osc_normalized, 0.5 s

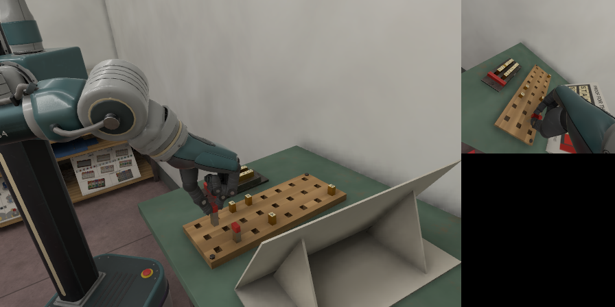R 598 -295 79, 1 0 -100, 72 70 1, 0, tips 15 37 124, 16 56 125, 7 44 67, -10 40 59, -21 39 54. Camera 738 -672 353, -24 87 -43, 97 23 -9

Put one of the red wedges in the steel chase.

[-0.155, 0.553, 0.011, -0.001, -0.001, 0.013, 1.00, 0.000, 0.000, 0.000, 0.000, 0.000, 0.000, 0.000, 0.001, -0.020, 0.005, 0.006, -0.009, -0.003, 0.008, -0.014]
